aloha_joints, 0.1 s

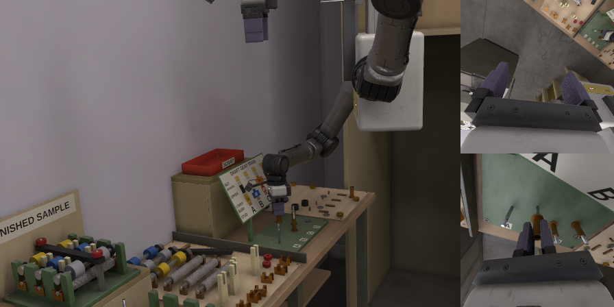R joints 25 29 -64 108 35 -93 48, 359 -106 101, 0 0 -100, 26 -96 0, 14. L joints 12 125 12 104 130 -103 19, 327 461 729, 0 0 -100, 0 -100 0, 94. Torso joints 498. Base. Camera 173 1678 756, 18 -95 -23, -98 -17 -7
[0.215, 2.179, 0.203, 1.814, 2.277, -1.798, 0.324, 1.00, 0.439, 0.503, -1.112, 1.876, 0.616, -1.617, 0.841, 0.15, 0.498, 0.000, 0.000, 0.000]

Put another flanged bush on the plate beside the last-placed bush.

[0.214, 2.179, 0.203, 1.813, 2.276, -1.798, 0.323, 1.00, 0.416, 0.488, -1.127, 1.796, 0.585, -1.544, 0.814, 0.00, 0.498, 0.000, 0.000, 0.000]
